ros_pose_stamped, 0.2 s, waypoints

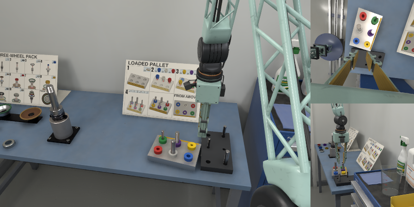R 174 -561 170, 1 -1 -100, 0 -100 1, 34. Base. Camera 217 220 816, 16 -81 -56, -98 -17 -2
pose: {position: {x: 0.1739, y: -0.5610, z: 0.1696}, orientation: {x: 1.000, y: 0.002, z: 0.005, w: 0.004}}
gripper: {position: 0.0341}
base: {forward: 0.0000, left: 0.0000, turn_left: 0.000}

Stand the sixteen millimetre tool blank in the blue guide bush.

pose: {position: {x: 0.1221, y: -0.5413, z: 0.1612}, orientation: {x: 1.000, y: 0.001, z: -0.002, w: 0.000}}
base: {forward: -0.0001, left: 0.0000, turn_left: 0.000}
